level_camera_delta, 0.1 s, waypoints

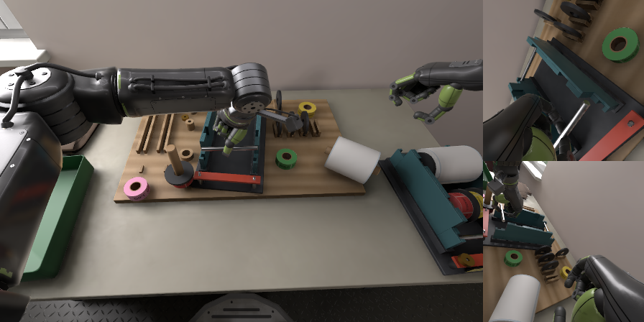R 350 325 390, -19 98 6, -69 -18 71, 17, tips 17 24 107, 17 69 107, 6 44 74, -10 40 66, -21 39 59. L -40 437 375, -41 88 -26, -12 -33 -94, 0, tips 18 -35 106, 20 -55 108, 6 -45 63, -10 -43 56, -22 -42 51. Base. Head 0 52. Camera 546, 0 78 62, 100 0 0

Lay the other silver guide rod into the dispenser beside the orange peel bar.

R500499500500500500501t500500501i500501501m500500499r500500500l500500500 L502508496499502504501t500494497i501508495m500500500r500500500l501501501 B500500500
